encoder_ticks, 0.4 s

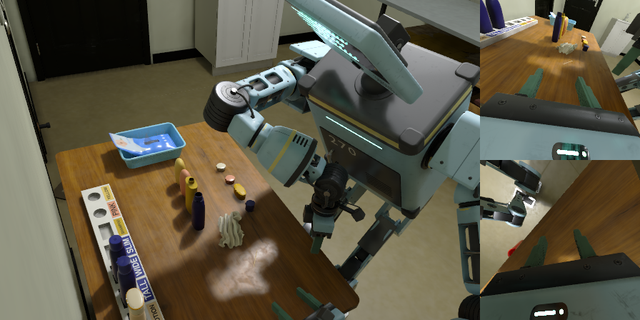R joints 129 0 -109 116 87 -70 -17, 309 52 769, 0 0 -100, 73 68 0, 52. L joints 66 42 -45 86 128 -68 93, 495 132 766, -12 -96 -24, -99 12 0, 64. Torso joints 322. Base. Camera 978 414 1598, -55 -55 -62, -75 66 7
3514,2044,812,3372,3040,1246,1860,52,2802,2527,1535,3030,3504,1272,3104,64,322,0,0,2048

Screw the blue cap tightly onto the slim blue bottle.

3514,2045,812,3373,3040,1246,1860,52,2802,2527,1535,3031,3503,1272,3105,64,322,3,-58,2026
